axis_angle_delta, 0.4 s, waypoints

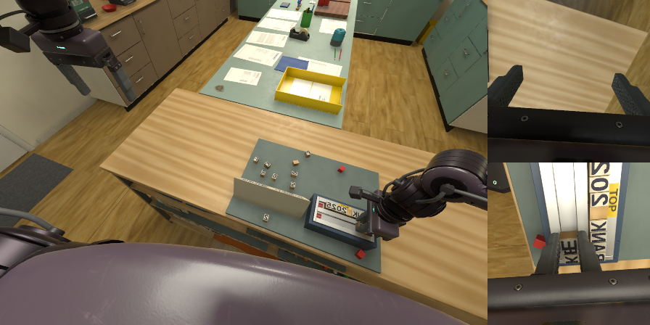R 334 -299 109, 0 0 -100, 98 -18 0, 21. L 432 397 397, 0 0 -100, 0 100 0, 110. Base. Camera 124 13 661, 55 10 -83, 19 -98 0

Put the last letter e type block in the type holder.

right position: 0.0 0.2 -0.9; rotation: 0.33 -0.21 -0.92 0.1; gripper: 1.2
left position: 0.0 0.0 0.0; rotation: -0.76 0.07 -0.65 0.1
base: 0.0 0.0 0.0
